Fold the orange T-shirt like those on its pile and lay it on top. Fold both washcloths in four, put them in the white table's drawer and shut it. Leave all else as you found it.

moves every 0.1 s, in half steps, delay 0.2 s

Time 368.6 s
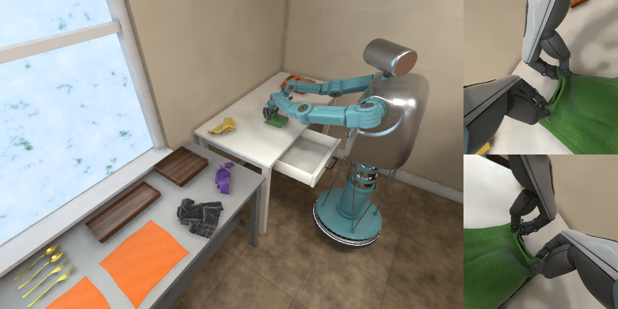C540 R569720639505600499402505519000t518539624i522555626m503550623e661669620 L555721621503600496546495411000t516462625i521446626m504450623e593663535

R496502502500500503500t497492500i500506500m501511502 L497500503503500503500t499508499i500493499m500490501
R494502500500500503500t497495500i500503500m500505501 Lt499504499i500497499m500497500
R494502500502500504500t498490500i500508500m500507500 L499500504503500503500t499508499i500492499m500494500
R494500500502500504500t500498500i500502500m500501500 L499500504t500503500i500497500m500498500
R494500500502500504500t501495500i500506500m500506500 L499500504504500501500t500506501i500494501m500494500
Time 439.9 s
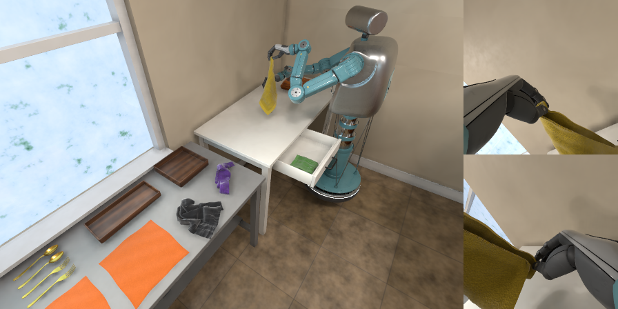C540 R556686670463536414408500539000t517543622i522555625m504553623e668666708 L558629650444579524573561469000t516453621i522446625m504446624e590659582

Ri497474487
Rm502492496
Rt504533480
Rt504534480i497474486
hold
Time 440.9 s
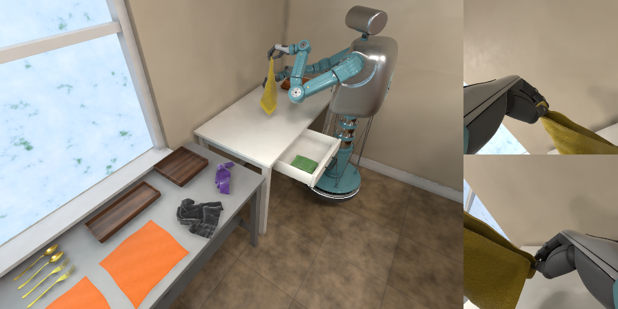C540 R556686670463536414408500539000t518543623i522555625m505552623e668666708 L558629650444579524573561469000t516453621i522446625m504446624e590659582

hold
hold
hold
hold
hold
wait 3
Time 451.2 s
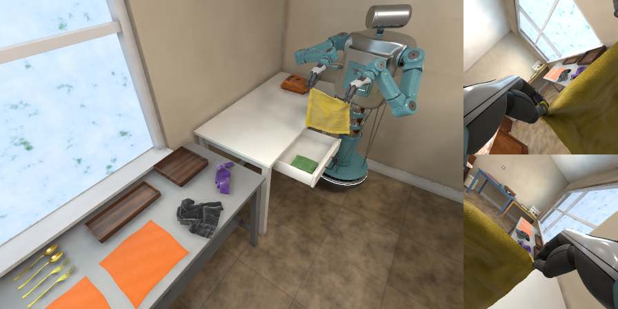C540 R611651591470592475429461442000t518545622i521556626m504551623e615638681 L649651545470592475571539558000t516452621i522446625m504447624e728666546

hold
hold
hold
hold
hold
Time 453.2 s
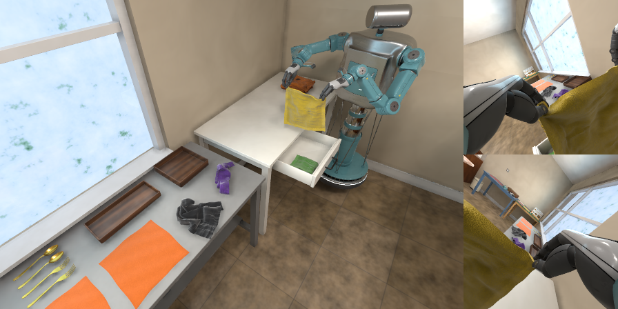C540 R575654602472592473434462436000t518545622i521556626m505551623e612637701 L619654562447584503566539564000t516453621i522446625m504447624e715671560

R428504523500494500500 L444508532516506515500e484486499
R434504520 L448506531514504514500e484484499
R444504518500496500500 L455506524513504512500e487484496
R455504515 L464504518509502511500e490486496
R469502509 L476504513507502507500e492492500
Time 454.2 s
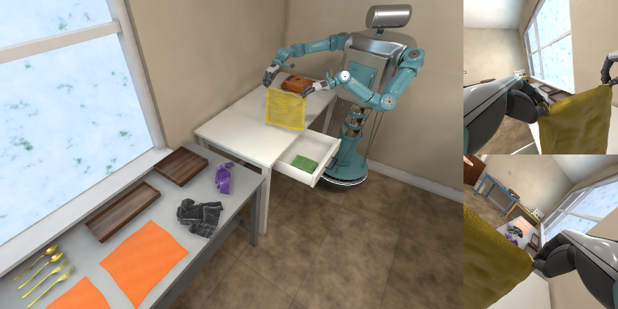C540 R550656611474592471437461433000t519545622i521556626m505551623e611634704 L598656575433571521563539568000t516453621i522446625m504447624e708666561

R500500500500498500500
hold
hold
hold
hold
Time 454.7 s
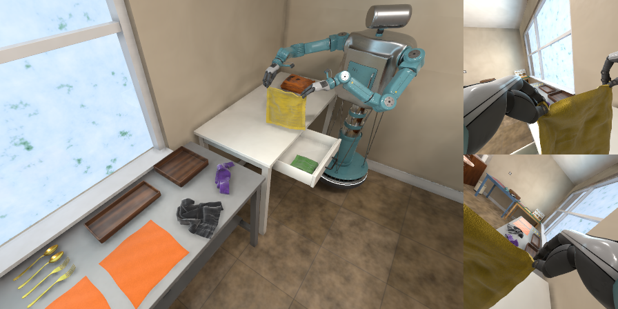C540 R550656611474592471438461432000t519545622i521556626m505551623e611634704 L598656575433571522562539568000t516453621i522446625m504447624e708666561

hold
hold
hold
hold
hold
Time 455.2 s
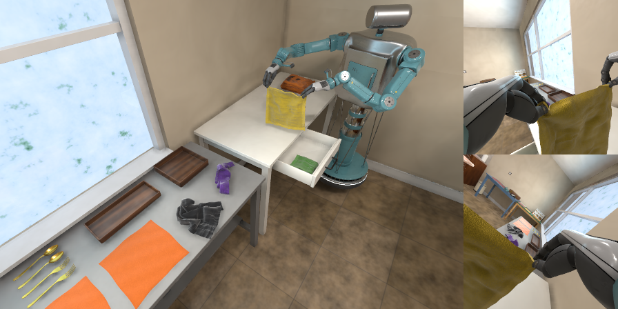C540 R550656611474592471438461432000t519545622i521556626m505551623e611634704 L598656575433571522562539568000t516453621i522446625m504447624e708666561

hold
hold
hold
R504502498 L504504498
R507502496 L507508498
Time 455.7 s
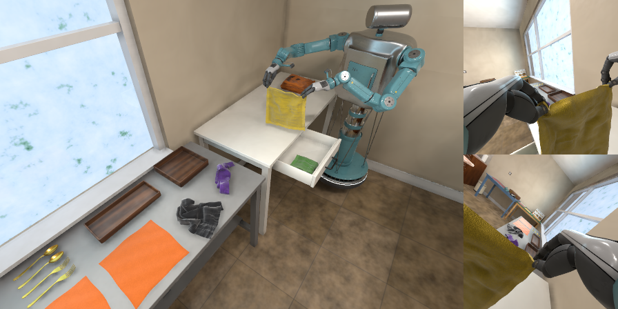C540 R550656611474592471438461432000t519545622i521556626m505551623e611634704 L598656575433571522562539568000t516453621i522446625m504447624e708666561

R508502497 L508512497
R508504500 L508516500
R510510507 L510522504
R512516511 L510528510
R513526518 L515530517
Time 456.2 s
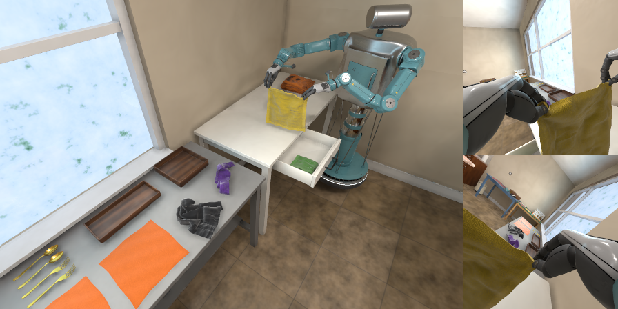C540 R552657610474592471438461432000t519545622i521556626m505551623e612635704 L600659574433571522562539568000t516453621i522446625m504447624e710668561

R518536522 L518534522
R520538525 L519536524
R522538526 L519536526
R522538529 L520536528
R523538531 L523536531e524522509
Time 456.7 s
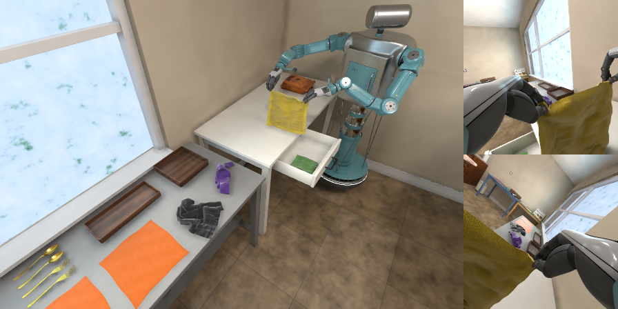C540 R556665616474592471438461432000t519545622i521556626m505551623e613639711 L604668579433571522562539568000t516453621i522446625m504447624e715674563

R526538533500502500500 L525538532500502500500
R526540536 L526538533
R529540539500502500500 L528540538500502500500
R529540542e517506546 L528538540500504500500
R531542543500502500500e518504545 L528538540
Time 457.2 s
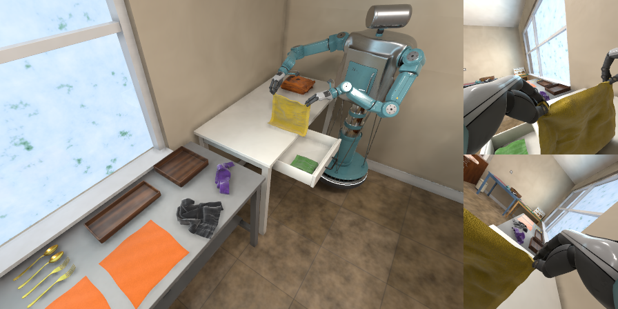C540 R563676625473592471437461433000t519545622i521556626m505551623e617644722 L611678588433571522563539567000t516453621i522446625m504447624e721680567

R532542542500502500500 L529538539500502500500
R532540542501504499500 L529538539500502500500
R531540540 L529538539500504500500
R529538539500502500500 L528536538
R528538538500502500500 L526536536500502500500e526516516
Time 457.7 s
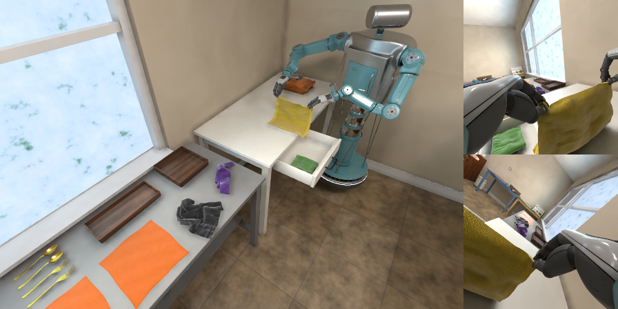C540 R571686636473592472435461435000t519545622i521556626m505551623e622646734 L619688599433571524565539566000t516453621i522446625m504447624e729687573

R526538536 L525536535500504500500
R525538535501502499500 L525538532
R526540536501504499500 L525538535503502500500
R529542539501504499500 L526538536501502499500
R529542539501502499500 L526538536501504499500
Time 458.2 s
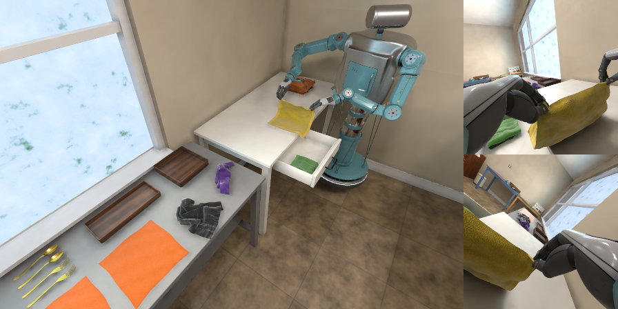C540 R579697646472592473434462436000t518545622i521556626m505551623e628648743 L626698608434571526566539564000t516453621i522446625m504447624e737691578

R526540536503502497500 L528538535503504497500
R526538533503502497500 L525538532
R525536532503502497500 L523534531503502497500e520506514
R520532528503502497500 L519530526503504497500
R515524522 L516524521
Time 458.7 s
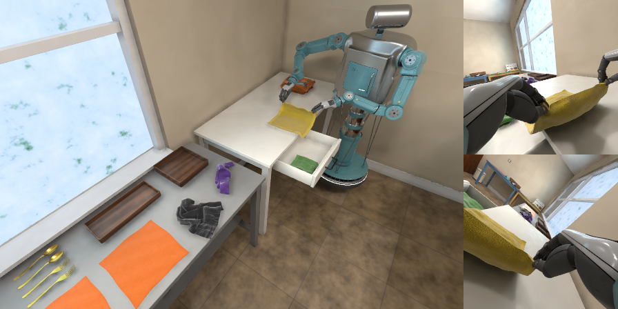C540 R586707656473593475431464437000t518545622i522556626m505551623e633648750 L633709618436571529569536563000t516453621i522446625m504447624e744695585

R512518517501502499500 L512518517
R509512511 L507512510501500499500
L503506503
hold
R500500500 L500500500
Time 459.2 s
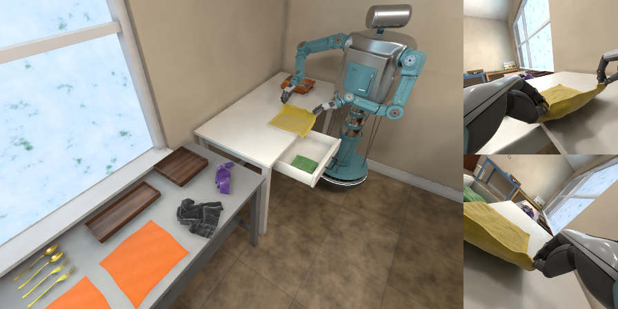C540 R590713661475594477430466438000t518545622i522556626m505551623e636648752 L636714622438572531570534563000t516453621i522446625m504447624e747696587

hold
hold
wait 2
R494496494501500499500 L496496496501500499500
R490490488504500496500 L493490490503500497500
R482484478507500493500 L485484481504500493500
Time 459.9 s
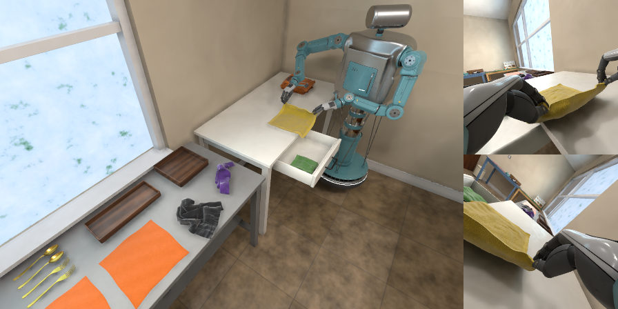C540 R590713661475594477430466438000t518545622i522556626m505551623e636648752 L636714622438572531570534563000t516453621i522446625m504447624e747696588

R477478469508498491500 L480480472507498490500
R471472464510498490500 L474476467510498487500
R468470458511498488500e462494456 L471474464510498484500
R465472456512498487500 L469474463510498484500e454480467
R464474454512498487500 L471476461508496486500e457478470
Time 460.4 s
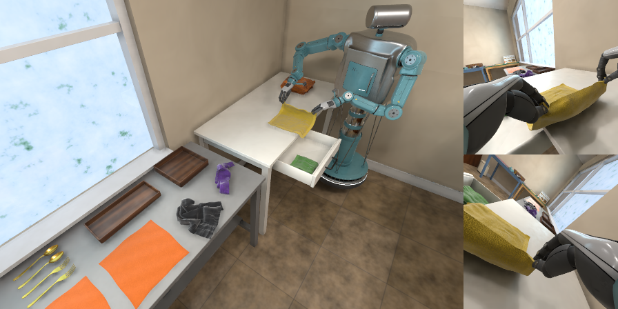C540 R585708654481597483428474435000t518545622i522556626m505551623e631648747 L632709617443575534572526565000t516453621i522446625m504447624e741694583

R466480457511498488500 L472482462507496487500
R471488461510498490500 L472488465507498487500
R474496464508498491500 L475496468505498489500
R475502465507498493500 L477502469505498491500
R477508467506498494500 L478510471505498491500
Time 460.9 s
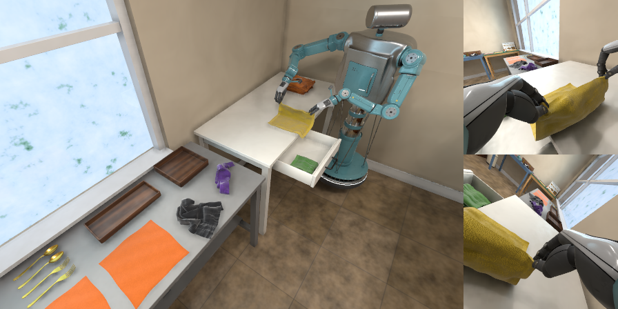C540 R576702643492599493428489432000t518545622i522556626m505551623e622647732 L624704607452579538572511568000t516452621i522446625m504447624e730689576

R477514469506498494500 L478512471505498491500
R477518469507498493500 L478516471504496490500
R477522469506498494500 L480520472503496491500
R477522469504498496500 L480520472503498494500
R480522472504498496500 L480520475503498494500
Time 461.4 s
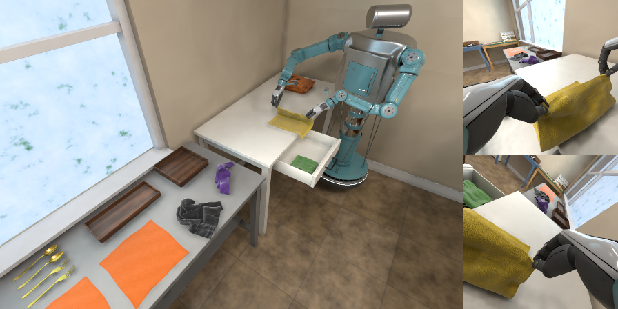C540 R570705635499600499429499430000t518545622i522556626m505551623e618649718 L619707599458581541571501570000t516452621i522446625m504447624e724686574

R481520474504498496500 L482520478503498494500
R482522475506498497500 L484520479503498494500
R482522478504498498500 L485520478501498496500
R482522478501498499500 L485520478500498494500
R484522479501498499500 L485520481500498494500
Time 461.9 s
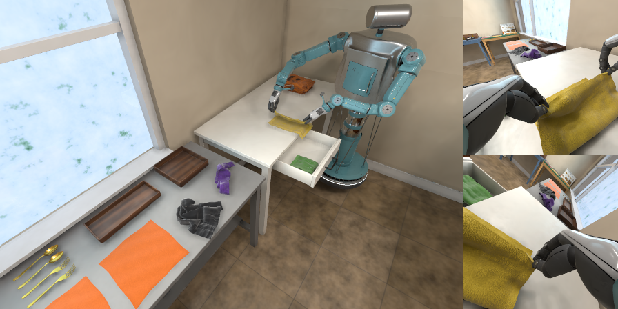C540 R565711627504600503430505429000t518545622i522556626m505550623e616651705 L614713593462582543570495571000t516452621i522446625m504447624e720683573

R485524478501498499500 L485522481e484488493
R484526479503498500500 L485522481500498497500e486488495
R484526479503498500500 L487524482500498494500
R485526481501498499500 L487520485
R487524482501500499500 L490520485500498497500
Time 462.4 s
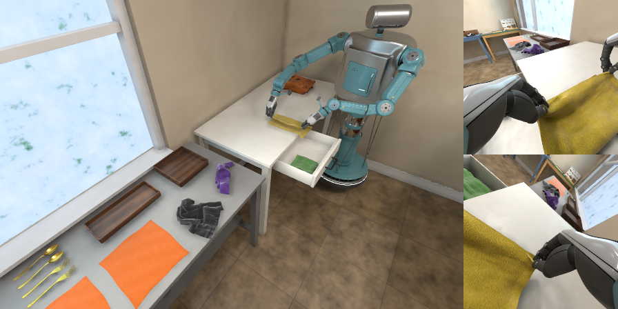C540 R560717622505600505432508427000t518545622i522556626m505550623e618652692 L610719587465584542569492572000t516452621i522446625m504447624e716680572

R487520485501500499500 L491518486500498497500
R490516488 L491514489
R494512492 L493510493
R496508496 L496506496
hold
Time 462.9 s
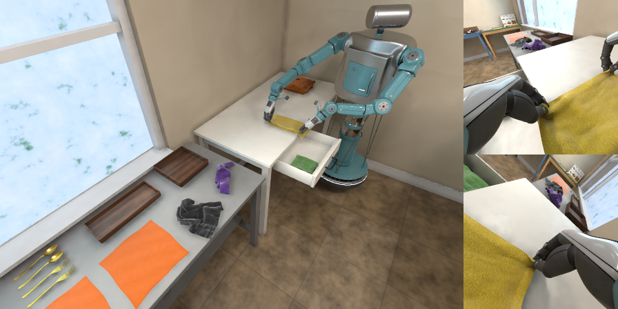C540 R557723617507600507432510427000t518545622i522556626m505550623e621652677 L607724584467585542568490573000t516452621i522446625m504447624e713678573

L500502497
hold
L500500500
hold
R499502499499500501500 L499500499497500500500
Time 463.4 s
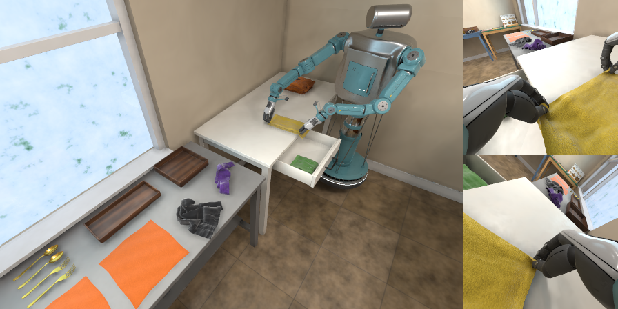C540 R557724617507600507432510427000t518545622i522556626m505550623e623651672 L606725583467585542567491573000t516452621i522446625m504447624e712678574

R497502497497500503500 L498500496496500502500
R498502496494500506500 L497500494494500506500
R497500497494500506500 L496502493494500506500t504471483i497525487
R499500499494498506500t501523488i498479490m500496498 L494502494496500504500t503479490i498519491m501507497
R498500496496500504500t498506497i499491496m500502500 L496500496496500504500t501497499i499506497m501501500
R498500496496500502500t497490502i500503500m500509503 L496500496t500512503i500495500m501494501
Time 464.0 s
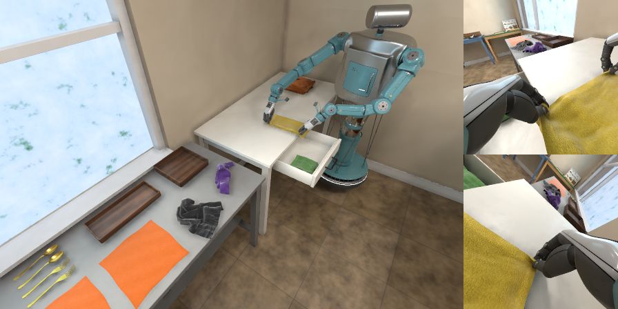C540 R556725616503600504432505427000t518545622i522556626m505550623e622653676 L606725582464585538568495573000t516452621i522446625m504447624e712678574

R499500499497500503500t497490502i500501499m500507502 L497500494497500503500i500497500m500496501
R499500499497500503500t497484502i500506499m500512502 L497500494497500503500t499520503i499492500m500490501
Rt498493501i500503500m500505501 L498500496t499510502i500497500m500496501
R500500497499500501500t499493500i500507500m500507500 L496500496499500501500t500508500i500493500m500493500
R499500499497500503500t500498500i500503500m500502500 L496500496497500503500t500501500i500498500m500498500
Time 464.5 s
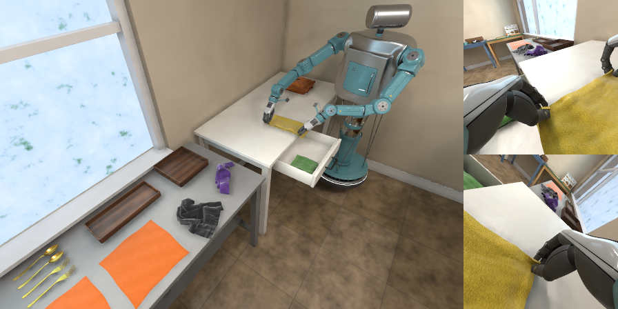C540 R555725615500600500432500427009t516535624i521559625m504559625e622654679 L604725580462585536568499573009t515465624i521441625m504441625e712679574

R499500499t500493500i500507500m500506500 L497500497t500505500i500494500m500494500
R499500499499500501500t501498500i500503500m500502500 L497498497497500503500t500501500i500498500m500499500
R500500497497500503500t500493500i500507500m500506500 L497498494497500503500t500506500i500494500m500494500
R499498499496500502500t500498500i500502500m500502500 L498500496496500502500t500501500i500499500m500499500
R500496497496500502500t500494500i500506500m500506500 L498498496494500500500t500506500i500494500m500494500
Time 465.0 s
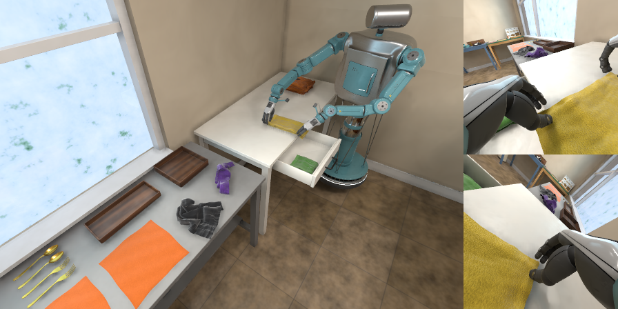C540 R555725615499600499432498427026t515527624i521567625m504567625e622654680 L603724579460585534568502573025t515473625i521433625m504433625e712678574

R501492496496500504500t500498500i500502500m500502500 L500492494494500500500t500501500i500499500m500499500
R503490497496500504500t500495500i500505500m500505500 L500488494492498500500t500506500i500494500m500494500
R503486497496500504500 L501484496490498499500
R501480501496500504500 L501480501490500496500
R504474507 L502474507489500495500t501501500i500499500m500499500
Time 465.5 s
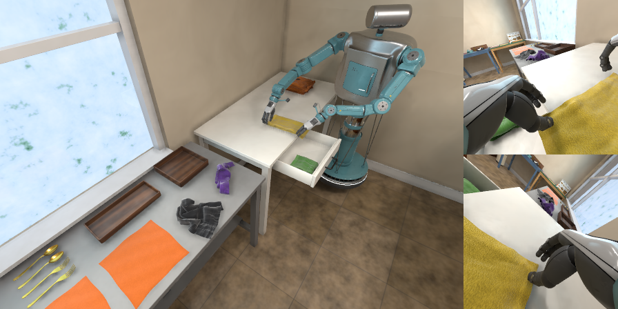C540 R555723614496600495432493427037t515521624i521573625m504573625e621656683 L603723577459586529567507574034t515478625i521428626m504428625e712678574

R506468514497502503500e486492550 L502466513484502493500t501501500i500499500m500499500
R510462521496504504500e484490560 L503458517483502492500
R512456525494504503500 L505454521483502492500
R515450528494506503500t501499500m500501500 L505450524481502491500t500501500
R515448531496506504500 L505448527483502489500e477480501
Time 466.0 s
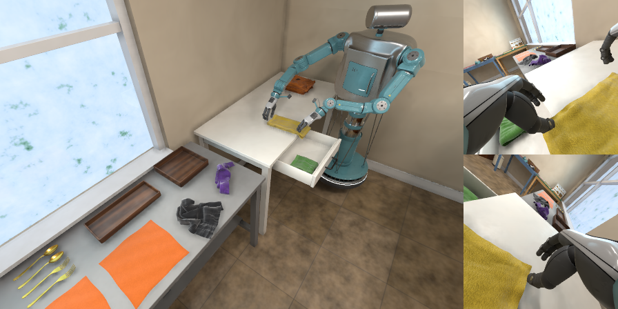C540 R556715616491599492432488428042t515519624i522576625m504575625e618654695 L604715579464591519568512572042t515481625i521424626m504424625e711677574

R514448532496506504500t500499500 L505446527483502489500e475478501
R513452529497504503500 L506450525483502489500e475480503
R515454528497504503500t500499500i500501500 L506454525483502489500t500501500i500499500m500499500
R512458525497504503500 L505460521486502492500
R509466522497504500500 L505466518490502493500
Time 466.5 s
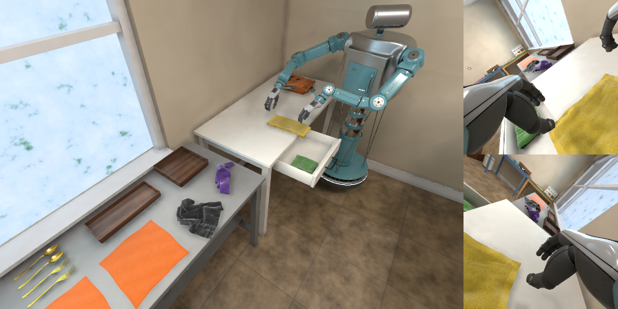C540 R560702624487598488429483432043t515518624i522576625m504576625e617651711 L606702585472596504571518568043t515482625i521424626m504424625e705673575

R507478515 L502474513491502495500
R504486510500502500500 L500484508e487482496
R502494504 L502492504497500497500
hold
R500500500 L500502500
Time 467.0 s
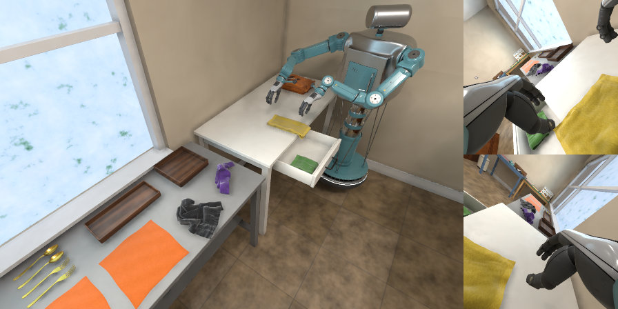C540 R562694629486598487427481435044t515517624i522576625m504576625e617649718 L607694589478597495573520565044t515483625i521423626m504423625e700669576

hold
B500501499
B500506493
B501515481
B502527468
B502537456
